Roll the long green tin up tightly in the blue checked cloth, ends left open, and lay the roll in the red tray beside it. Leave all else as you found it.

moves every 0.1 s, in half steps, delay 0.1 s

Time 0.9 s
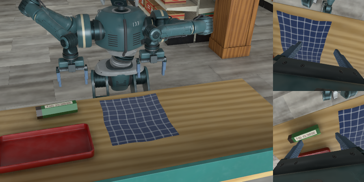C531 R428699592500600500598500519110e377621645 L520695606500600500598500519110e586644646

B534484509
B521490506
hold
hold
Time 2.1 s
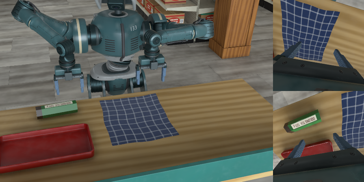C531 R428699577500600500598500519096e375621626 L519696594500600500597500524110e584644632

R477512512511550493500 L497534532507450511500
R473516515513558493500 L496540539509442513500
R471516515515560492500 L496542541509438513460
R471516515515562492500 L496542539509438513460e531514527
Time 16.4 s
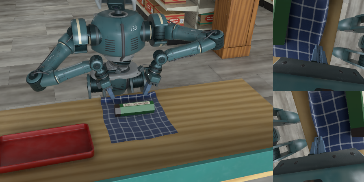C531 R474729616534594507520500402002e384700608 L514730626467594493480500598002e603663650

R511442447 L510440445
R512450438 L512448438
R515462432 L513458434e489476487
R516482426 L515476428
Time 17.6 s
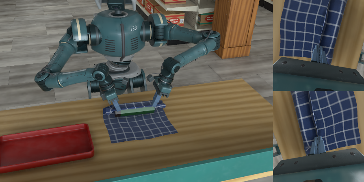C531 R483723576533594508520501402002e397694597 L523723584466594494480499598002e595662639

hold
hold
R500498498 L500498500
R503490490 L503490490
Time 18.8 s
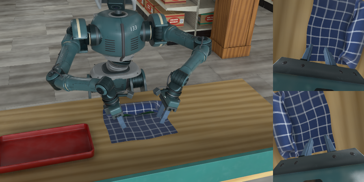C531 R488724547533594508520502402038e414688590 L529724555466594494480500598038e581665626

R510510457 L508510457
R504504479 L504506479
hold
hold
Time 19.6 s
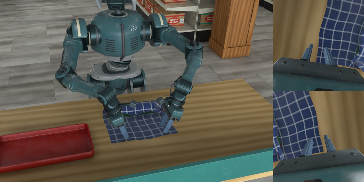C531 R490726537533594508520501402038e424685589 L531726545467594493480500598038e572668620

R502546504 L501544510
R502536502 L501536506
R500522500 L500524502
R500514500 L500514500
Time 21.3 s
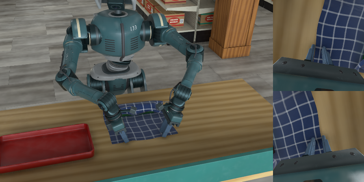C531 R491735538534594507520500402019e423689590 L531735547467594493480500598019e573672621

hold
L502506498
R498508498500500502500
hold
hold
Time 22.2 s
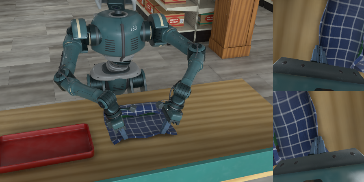C531 R491733539534594507520500402002e421689590 L531734548467594493480501598002e575671622

R487436554500500502500 L489432549
R486440562 L488440560
R485450570 L485450570
R482458576 L484458578
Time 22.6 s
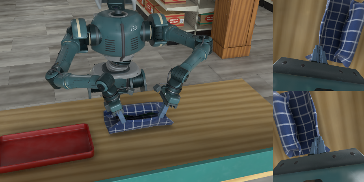C531 R488719552533594506520499402002e412687591 L528719561467594493479500598002e584663628

R482466580 L482466580
R482472582 L482474582
R483484584 L483486584e532484537
R481496586 L483498586e530486537
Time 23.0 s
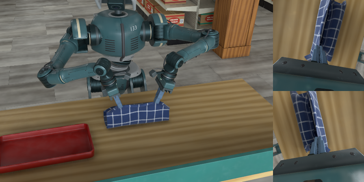C531 R484711570533594506520499402002e402687593 L524712579467594493479500598002e593658637

R481506586 L483508584
R482518582 L484520580
R484534576 L486536574
R487548566 L487552566
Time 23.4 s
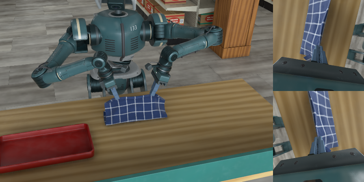C531 R480714589533594506520500402002e394690597 L520714597466594493479500598002e599657645

R489560551 L489562551
R492564537 L494564535
R494552523 L496550519
R497536510500500500512 L499532508500500498512e495506494
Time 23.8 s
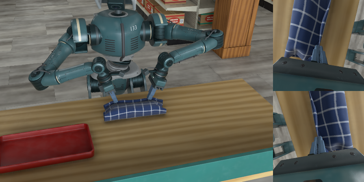C531 R478727599533594507520500402002e389696602 L518727608466594494480499598002e602663648

R498518502 L500516502
L500504500500500500500
hold
R502498500 L500496500
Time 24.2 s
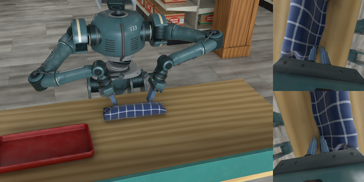C531 R478730600533594507520500402014e387698604 L518730608467594493480500598014e601663647

R500486502 L500486502
R500470504500500500540 L503472506
R502450504500500502540 L513454509
R510438499503498506540 L530442513
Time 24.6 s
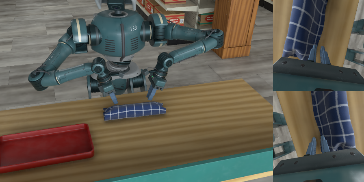C531 R478725600533594507520500402022e388697603 L519726609467594493479500598014e602662648

R528446483509498511540 L554444516
R549464467514498517540 L576452514
R564482455518498522540e602460453 L586458513
R569492451521496526539e604440457 L588462513
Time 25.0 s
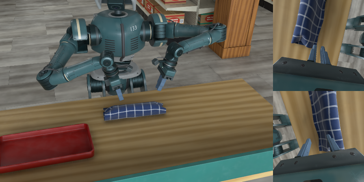C531 R486715596523596515521510403058e400691595 L532714612467594493479500598014e608659661

R569494449521496526500e605424465 L580466514
R563494449516498522500e598432480 L566474511
R546496461512498517500e576450492 L541484506
R530498477507498509500e552462497 L520492502
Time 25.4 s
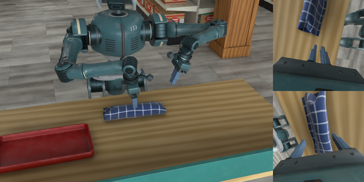C531 R500713585505595530520528406092e424677587 L548707614467594493479500598014e613660676

R513500487502500504500e520482500 L506496499500500500500
R504500496e506492499 L500498500
hold
L500502500
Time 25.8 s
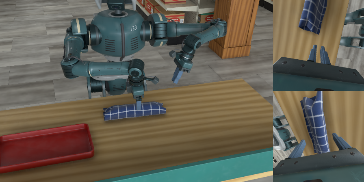C531 R503713583501595532519531407092e431672587 L549706615466594493479500598014e613660679

R500502498502500500486
R500508500506500501500
R498518502512502501500
R496534504522504502500
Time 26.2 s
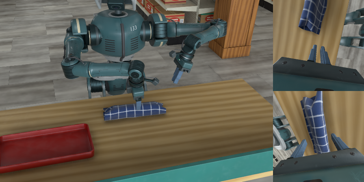C531 R503715582501594535519534408079e431672587 L550707615467594493479500598014e613660679

R497548506527504505500
R499552514521502504500
R500548520510500501500
R500536518504500500500
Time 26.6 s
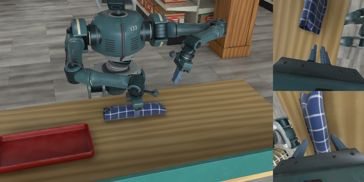C531 R502725585500587550516549414078e433679588 L550707615467594493479500598014e613660678

R499522512
R498510504
R500504500
hold
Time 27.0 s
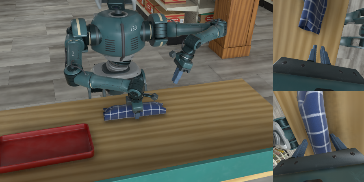C531 R502729587500586550516550415078e433682589 L549707615467594493479500598014e613660678

R500500500500500500462
hold
R500500500
hold
hold
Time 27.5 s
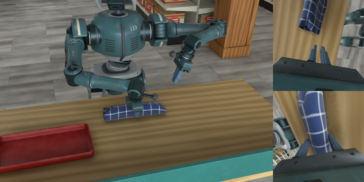C531 R502729587500586550516550415059e433683589 L549707615467594493479500598014e613660678

hold
hold
hold
R500484500
R500466500
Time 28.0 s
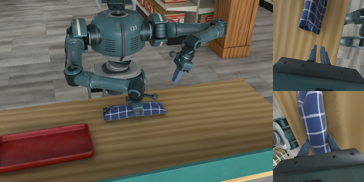C531 R502729587500586550516550415055e433683589 L549707615467594493479500598014e613660678

R498438500e499460492
R494416497e495440490
R478424482494500499500e477442492
R458448466486498497500e457446494
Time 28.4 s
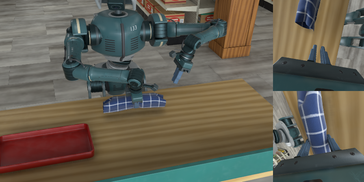C531 R501715586500587549516549414055e432675587 L550707615467594493479500598014e613660678

R437472450481498496500e437458496
R423488438477498494500e426476502
R417498432473498495500e422486506
R415500433473498495500e425488510
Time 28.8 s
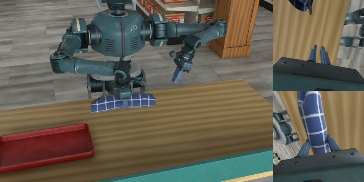C531 R486710574503594535519534408055e419666587 L549706615466594493479500598014e613660678

R415498433473498495500e427490514
R417498432473498495500e426494520
R417496432473498495500e432494521
R417498432473498495500e434494525
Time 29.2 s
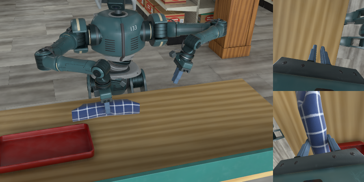C531 R467710559507599515521513403055e402664590 L549707615466594493479500598014e613660679

R417496432473500495500
R417496432473500495500
R417494432473498495500
R417496434473498495500
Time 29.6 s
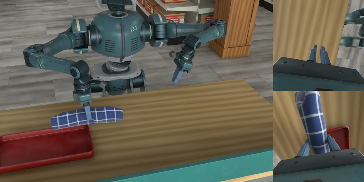C531 R449709544511599495522492403055e388663596 L549706615467594493479500598014e613660678

R417494432473498495500
R415494433473498495500
R417494432473498493500
R419494434473498493500
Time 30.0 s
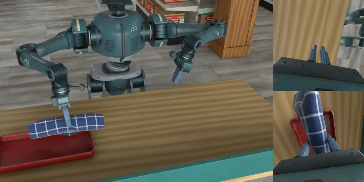C531 R430708529516596475523472407055e378665602 L549707615467594493479500598014e613660678

R419492436473500495500
R425492439476500497500
R445494455481498496500
R465496471488500497500
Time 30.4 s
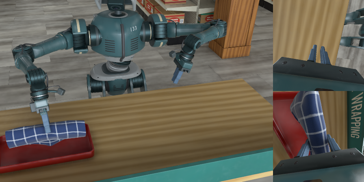C531 R413707516520589458523454414055e372667607 L549707615467594493479500598014e613660678

R485496488
R496498496498500500500
R500498500
hold
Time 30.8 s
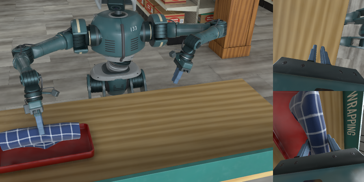C531 R409707513521587454522451416055e372668608 L550707615467594493479500598014e613660678

hold
hold
R502498502
hold
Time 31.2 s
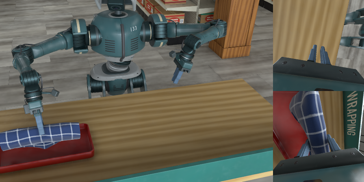C531 R409707513521587455522451416055e371668608 L549707615467594493479500598014e613660678

R500498502
R500498502
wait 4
R500500500
R500508498
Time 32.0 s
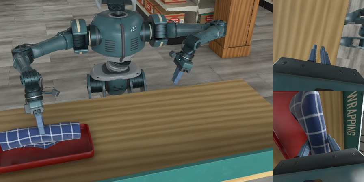C531 R410707513521587455522451416055e371668608 L549707615467594493479500598014e613660678

R500520496
R500536496498500500500
R500548500
R495550513
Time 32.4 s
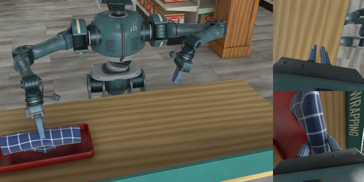C531 R410713513521586454522450416055e371670608 L549707615467594493479500598014e613660678

R491546525
R490540535500500498500
R490534539
R491526533
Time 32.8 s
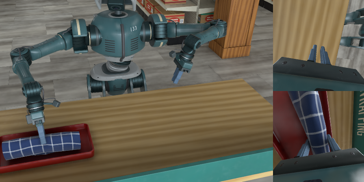C531 R408723519521586454522450416055e368673612 L549707615467594493479500598014e613660678

R493522527
R496514517
R497508510
hold
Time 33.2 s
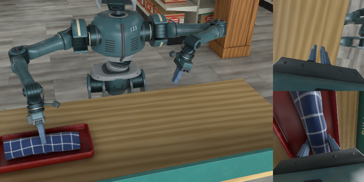C531 R407727523522586453522449417055e364674617 L550707615467594493479500598014e613660678

hold
hold
hold
hold
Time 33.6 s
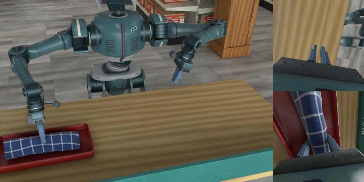C531 R406727524522586453522449417055e363674617 L550707615467594493479500598014e613660678

hold
R500500500500500500500
hold
hold
R500500500
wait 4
R500500500500500500515
hold
hold
hold
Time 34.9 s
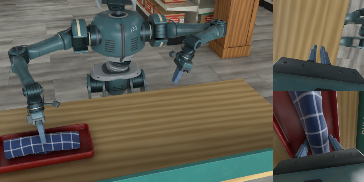C531 R406727524522586453522449417068e363674617 L549707615467594493479500598014e613660678

R500498502
R497492508
R493480515500500502500
R489458525
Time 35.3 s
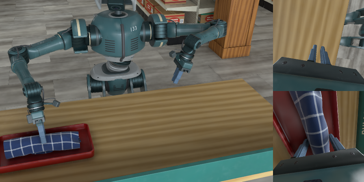C531 R406726524522586453522449417070e363673618 L550707615467594493479500598014e613660678

R486436536
R484424542
R486422542502500500500
R490424539
